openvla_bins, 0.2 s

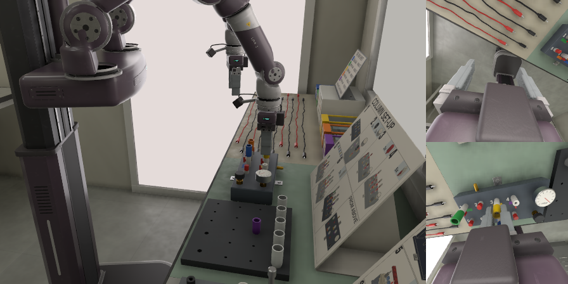R 155 20 1029, 2 92 38, -22 37 -90, 18. L 77 -195 1289, 1 92 38, 6 38 -92, 94. Base. Camera 1297, -1 -92 -38

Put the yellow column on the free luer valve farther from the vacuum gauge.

128 128 128 128 128 128 98 128 128 128 128 128 128 255 128 128 128
